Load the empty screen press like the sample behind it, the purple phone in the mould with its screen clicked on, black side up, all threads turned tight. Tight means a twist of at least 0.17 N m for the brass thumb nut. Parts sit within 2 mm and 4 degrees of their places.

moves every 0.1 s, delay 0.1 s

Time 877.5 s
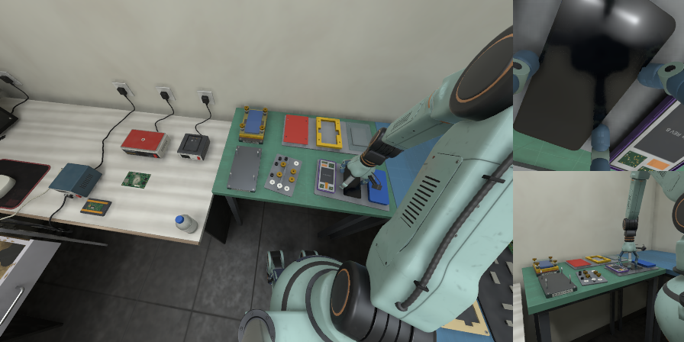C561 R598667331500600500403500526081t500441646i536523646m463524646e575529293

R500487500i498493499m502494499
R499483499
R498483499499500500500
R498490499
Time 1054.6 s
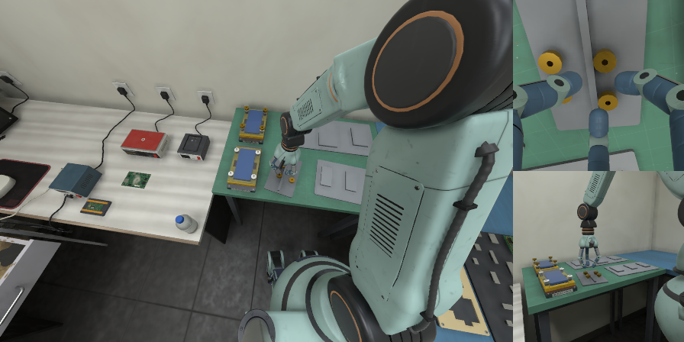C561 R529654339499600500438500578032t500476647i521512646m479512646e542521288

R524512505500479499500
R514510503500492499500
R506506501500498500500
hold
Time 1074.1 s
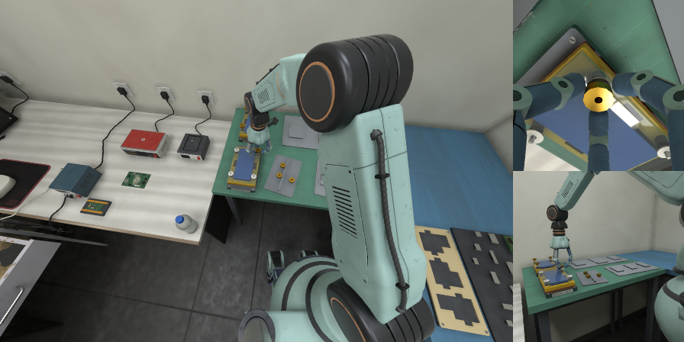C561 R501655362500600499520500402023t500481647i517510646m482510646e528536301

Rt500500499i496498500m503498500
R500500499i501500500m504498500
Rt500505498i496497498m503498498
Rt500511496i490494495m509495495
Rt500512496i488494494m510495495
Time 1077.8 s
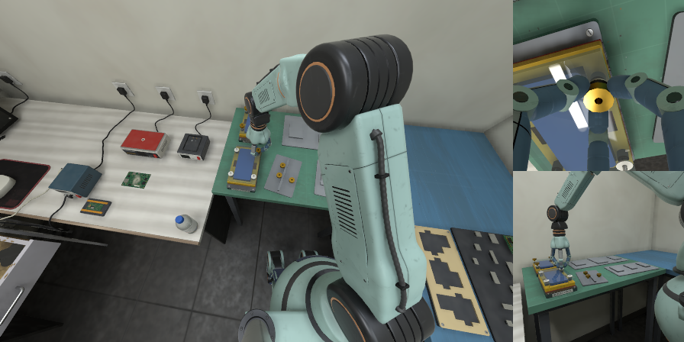C561 R501656362499600499557500418018t500483647i514508646m485509646e528536301

hold
hold
R500499499500493500500t500510495i488496494m510492494
R500499499500483500500t500503498i496498498m504497498
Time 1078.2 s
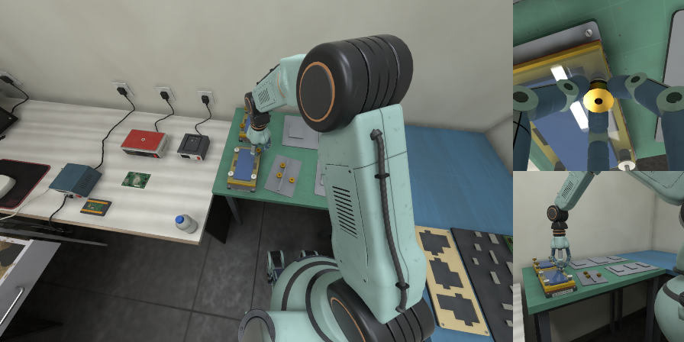C561 R501656362499600499557500418018t500483647i514508646m485509646e528536301

R500500499500465500500t500499500i501500500m499501500
R500500499500449500500t500497500i503501500m498503500
R500500499500442500500i503501500m498503500
R500500500500441500500
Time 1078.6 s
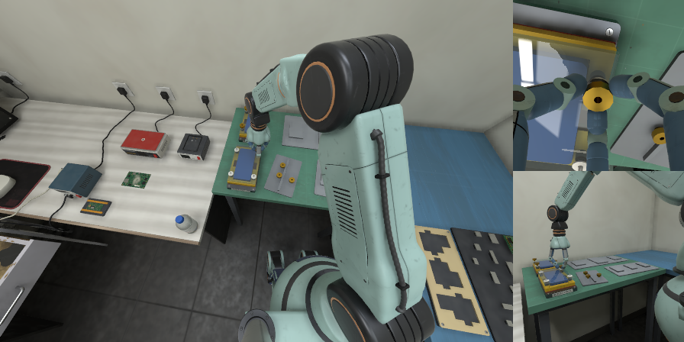C561 R501656362499600499593500463023t500480647i516510646m482509646e528536301

R500500500500441500500m500501500
R500500500500441500500m501500500
R500500500500441500500t500499500
R500500500500441500500i501500500m500499500
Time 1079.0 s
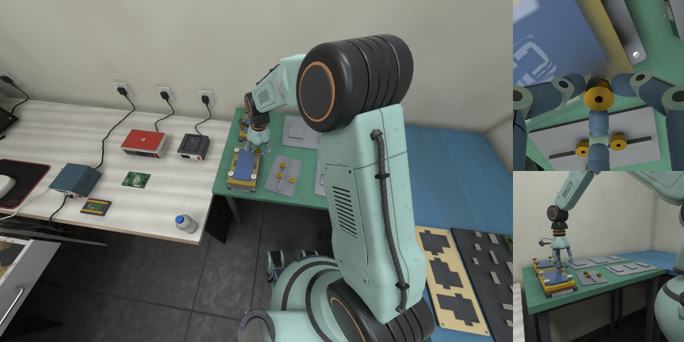C561 R501656362500600499582501557025t500479647i518511646m482511646e528536301

R500500500500441500500m499500500
R500500500500442500500
R500500500500441500500
R500500500500441500500
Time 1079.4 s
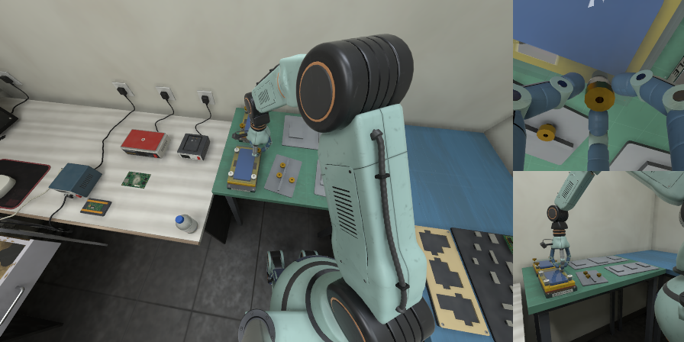C561 R501656362500600499518501598027t500478647i518510646m482511646e528536301

R500500500500441500500
R500500500500441500500
R500500501500441500500
R500500501500441500500
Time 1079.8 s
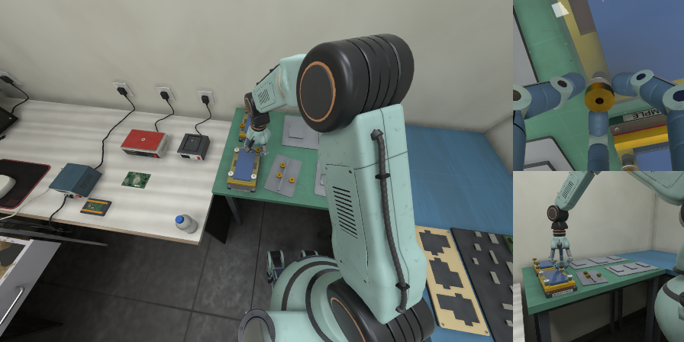C561 R501656362499600500427500569027t500478647i519510646m481511646e528536301

R500500500500441500500
R500500500500442500500
R500500500500442500500
R500500500500441499500
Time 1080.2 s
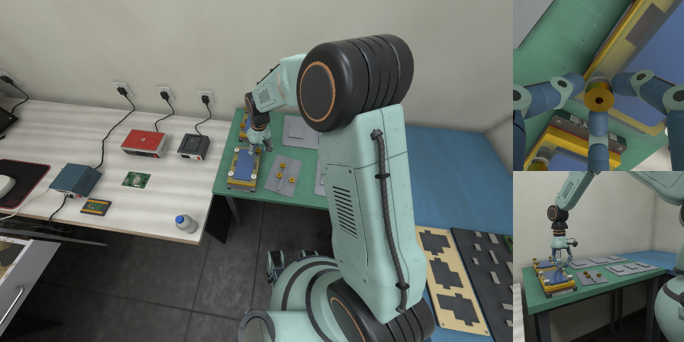C561 R501656362499600499400499498027t500478647i519510646m481511646e528536301

R499500500500442499500
R499500500500442500500
R500500499500441500500
R501500499500444500500
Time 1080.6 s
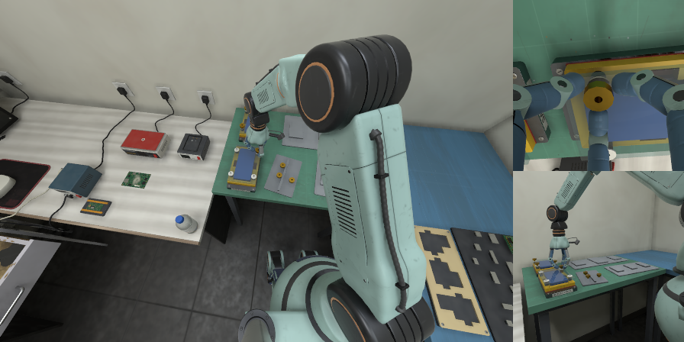C561 R501656362500600499447499415027t500478647i519510646m481511646e528536301

R500500500500458500500
R500500501500475500500t500505500i496498501m503498501
R500500500500488500500
Rt500505500i496498500m504498500
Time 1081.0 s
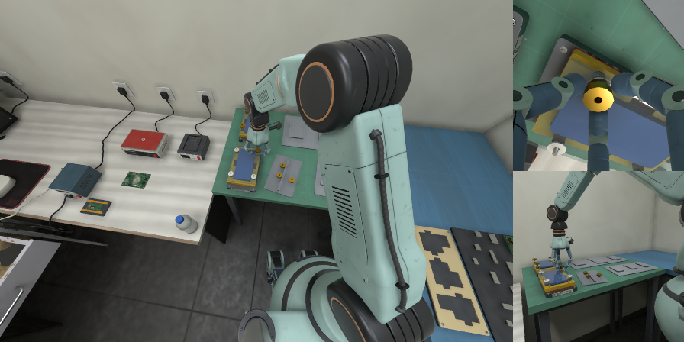C561 R501656362500600499487499401024t500480647i517510647m482510647e528536301

Rt500500499i499500500m505497500
R500500500t500503499i497498499m502499499
Rt500508497i491495496m508496496
Rt500512495i486492493m512493493
hold
R500500500500502500500
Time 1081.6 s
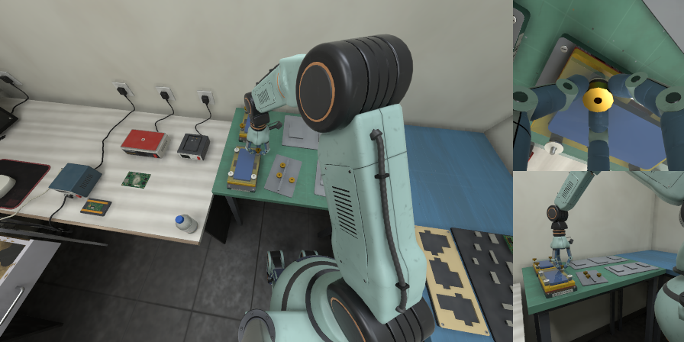C561 R501656362500600499489499401019t500483647i515509647m485509647e528536301

R500499500500515500500
R500499500500530500500
R500500500500544500500
R500500500500553500500
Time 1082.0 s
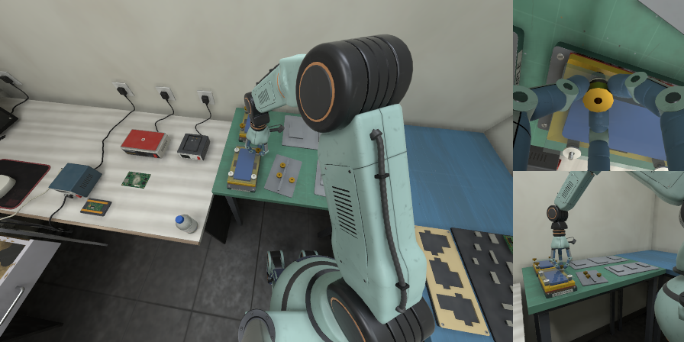C561 R501656362500600499450499414019t500483647i515508647m485509647e528536301

R500499500500557500500t500511495i486492492m513491493
R500500500500559500500t500512495i484491491m514490492
R500500500500559500500t500513494i482490490m516489491
R500499500500559500500i482491490
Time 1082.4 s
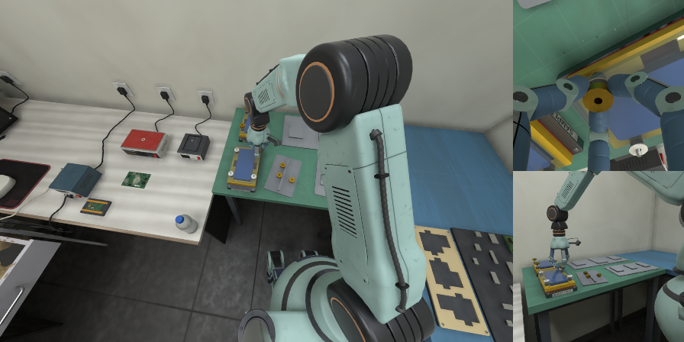C561 R501656362500600499404500472018t500483647i515508647m485509647e528536301

R500499500500559500500m516489490
R500500500500559500500
R500500500500559500500
R500499500500558500500
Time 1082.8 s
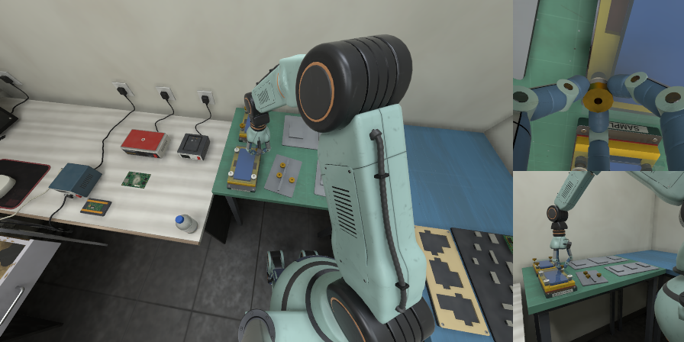C561 R501656362500600499424500565018t500483647i515508647m485509646e528536301

R500499500500559500500
R501499500500558500500
R501499500500558500500
R501500500500559500500
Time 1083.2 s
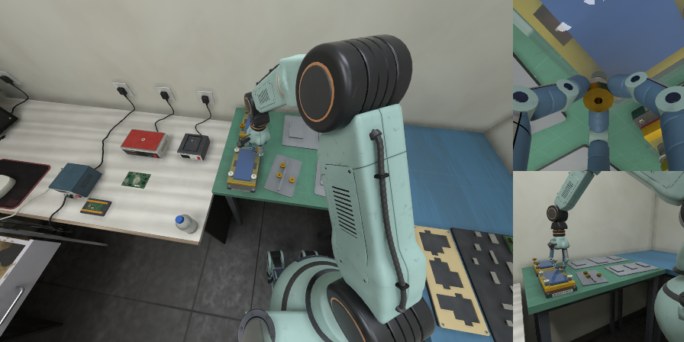C561 R501656362500600499502501600018t500483647i515508647m485509646e528536301

R501500500500559500500
R500499499500559500500
R500499499500558500500
R500499499500558500500
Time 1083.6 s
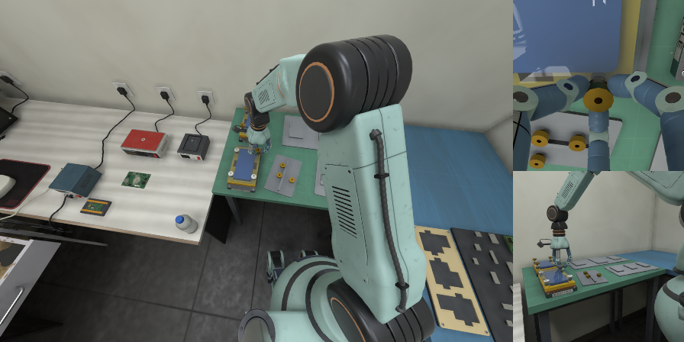C561 R501656362499600499579501562018t500483647i515508647m485509646e528536301

R500499499500559500500
R500500499500559500500
R500500499500559500500
R500499499500559500500
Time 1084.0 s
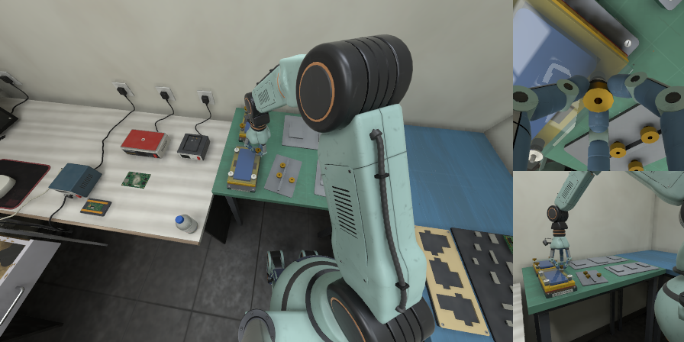C561 R501656362499600500599501489018t500483647i515508647m485509646e528536301

R500499499500559500500
R500500499500554500500m515489491
R500499499500535500500
hold
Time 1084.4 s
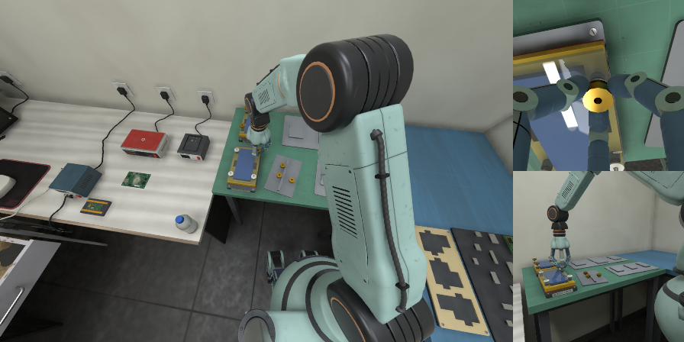C561 R501656362499600500560500420018t500483647i515508647m485509646e528536301

hold
hold
R500499500500493500500t500507497i491496496m508494496
R500500500500484500500t500501500i499500500m501500500
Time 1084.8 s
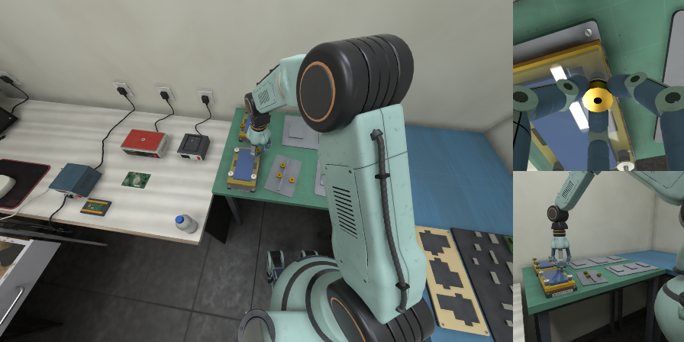C561 R501656362499600500560500420019t500483647i515508647m485508646e528536301

R500500499500466500500t500498500i502501500m498501500
R499500499500450500500t500496500i504501500m497503500
R499500500500444499500
R500500500500442499500i502501500
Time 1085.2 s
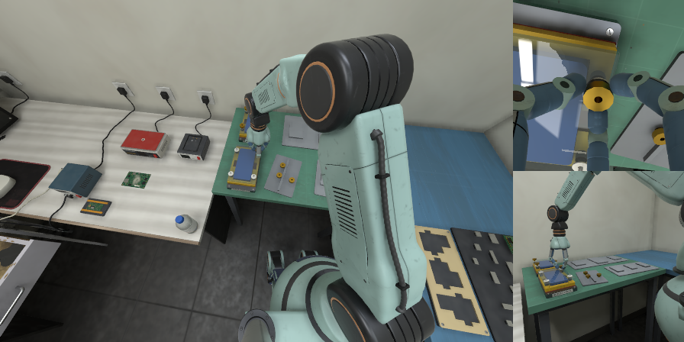C561 R501656362500600500593500463024t500479647i517510647m482510647e528536301

R500500500499443500500i502501500
R500500500499443500500i501501500
R501500500500442500500
R500500500500442500500
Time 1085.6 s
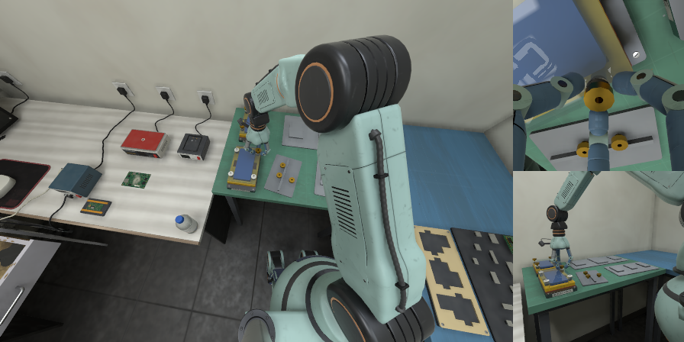C561 R501656362500600499588500547028t500478647i519511647m481511647e528536301

R500500500500443500500
R500500500500442500500
R500500500500442500500
R500500500499443500500
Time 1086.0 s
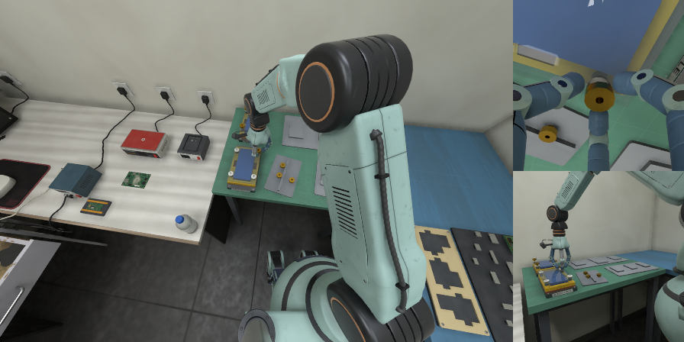C561 R501656362500600500510500600028t500478647i519511647m481511647e528536301

R500500500499443500500
R500500501500442500500
R500500500500442500500
R500500500500443500500
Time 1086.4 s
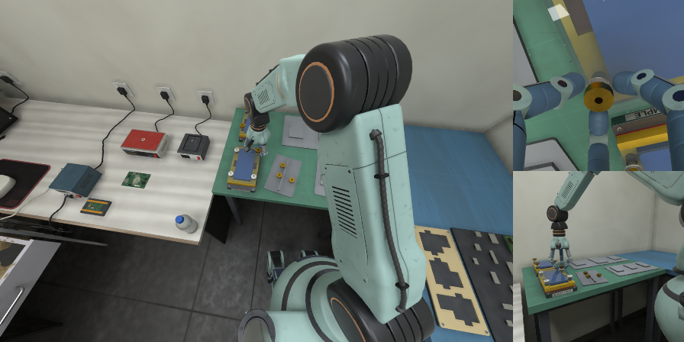C561 R501656362500600500439500579028t500478647i519511647m481511647e528536301

R500500500500442500500
R500500500500442500500
R500500500500442500500
R500500500500442500500
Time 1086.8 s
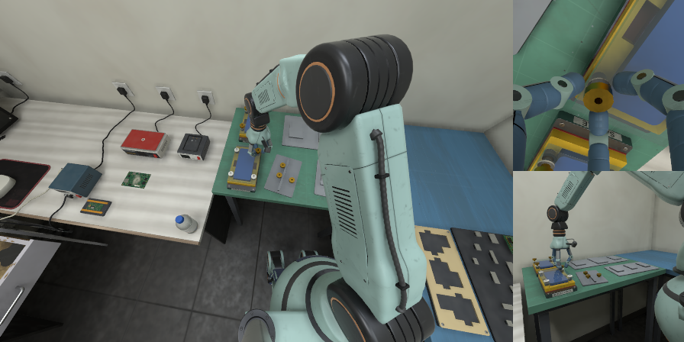C561 R501656362500600500400500505028t500478647i519511647m481511647e528536301

R500500500500442500500
R500500500500442500500
R500500500500442500500
R500500500500445500500
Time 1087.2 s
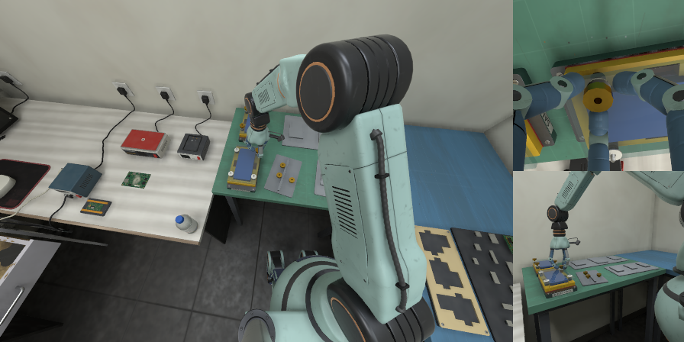C561 R501656362499600499432499427028t500478647i519511647m481511647e528536301

R500500500500458500500
R500500500500474500500t500506500i495497500m505497500
R500500500500488500500
Rt500506500i494497500
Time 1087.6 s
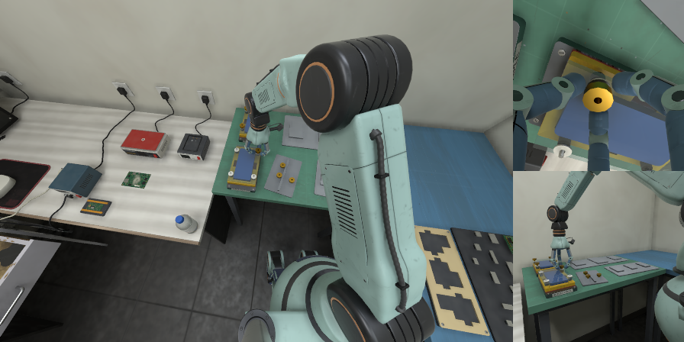C561 R501656362499600499480499402022t500482647i517509647m483510647e528536301

Rt500501499i494497499m501499499
Rt500508496i491495495m510494495
Rt500515493i483490490m518490490
R500500500500501500500t500516493i483490490m518489490
R500499500500508500500t500515493i484491490
R500499500500518500500
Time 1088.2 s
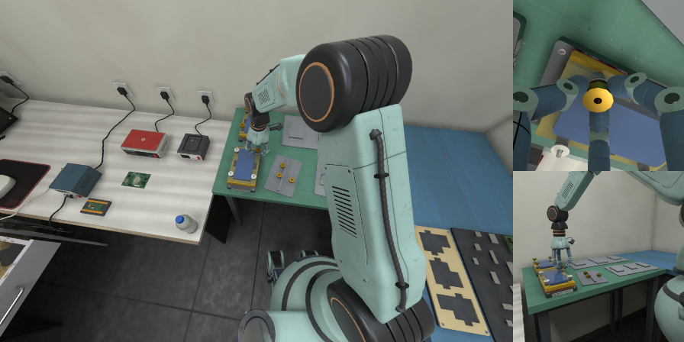C561 R501656362500600499479499402018t500483647i514508647m485510647e528536301

R500499500500533500500i484490490
R500499500500547500500
R500499500500554500500t500515493m517488490
R500499500500556500500t500517492i481488488m519487488
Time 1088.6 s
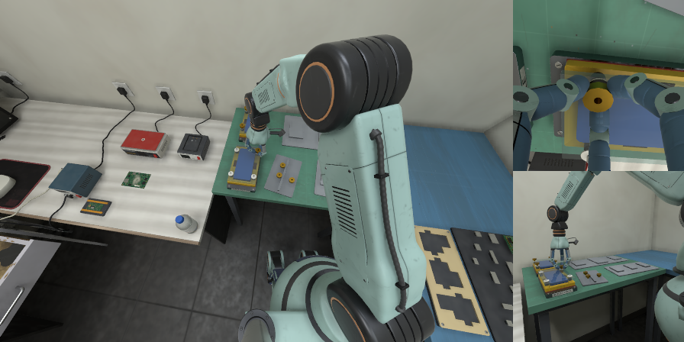C561 R501656362499600499430499429018t500483647i514508647m485510647e528536301

R500499500500556500500t500519490i479487486m521485486
R500499500500555500500i478486485m522485485
R500499500500555500500
R500499500500556500500
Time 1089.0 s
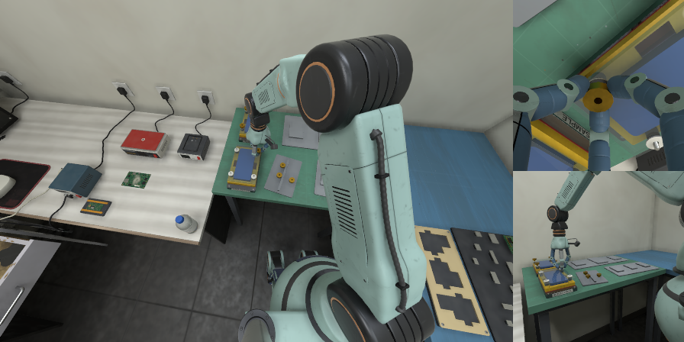C561 R501656362499600500400499493018t500483647i514508647m485510647e528536301

R500499500500556500500
R500499500500556500500
R501499500500556500500
R501499500500556500500m521484485
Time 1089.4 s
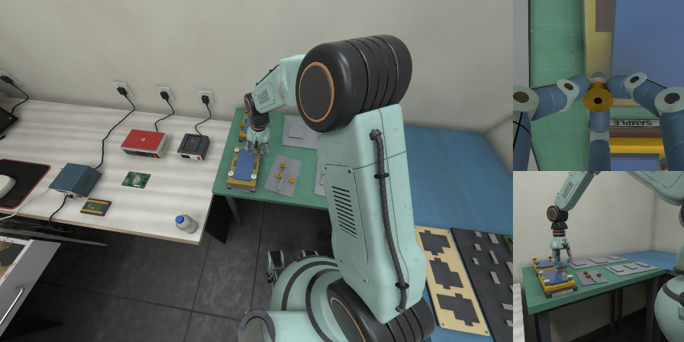C561 R501656362500600500428500570018t500483647i514508647m486510646e528536301

R500499499500555500500
R500499499500555500500
R500499499500555500500
R500499499500556500500
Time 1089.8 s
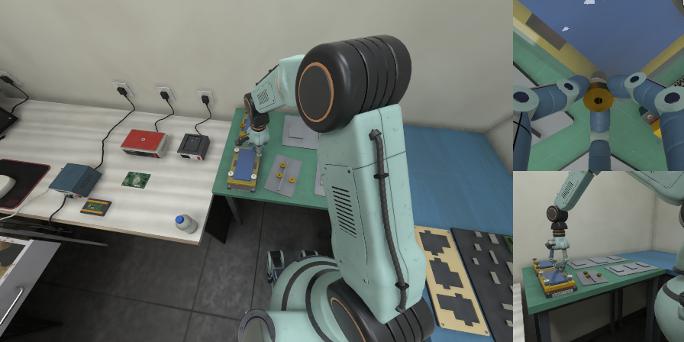C561 R501656362500600499503501600018t500483647i514508647m486510646e528536301

R500499499500555500500t500519490m520483486
R500499500500556500500
R500499500500555500500
R500499500501555500500t500517491i478491487m516484488
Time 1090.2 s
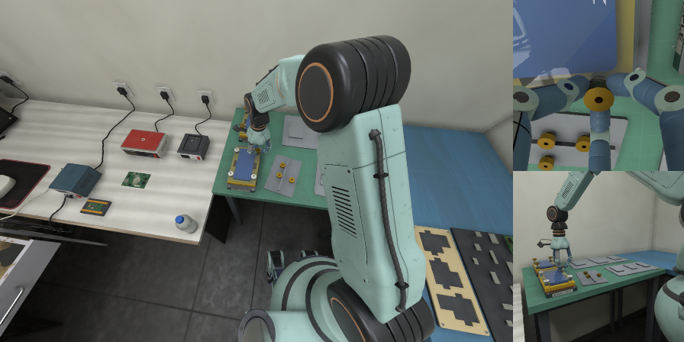C561 R501656362500600499577501564018t500483647i516506647m486510646e528536301

R500499500501555500500t500518490i476491485m517483487
R500499501500555500500t500519490i473491485m517484487
R500499501500547500500i473492485
R501499501500538500500i472495485m517482487
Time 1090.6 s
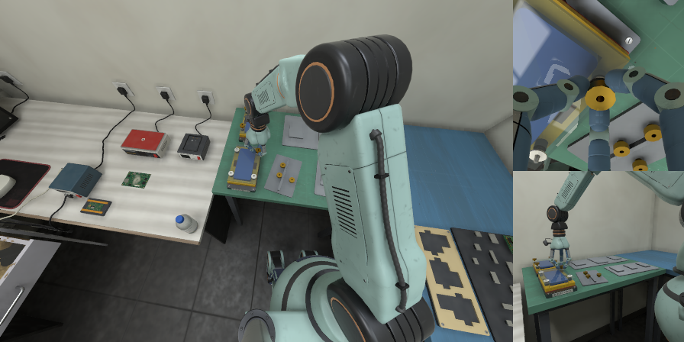C561 R501656362500600499598500479017t500484646i517502646m487510646e528536301

R501499500500529500500i473499486m516479486
R501499500500521500500i472502486m515476486
R501499499500512500500i472504486m514475486
Ri471505487m513474486
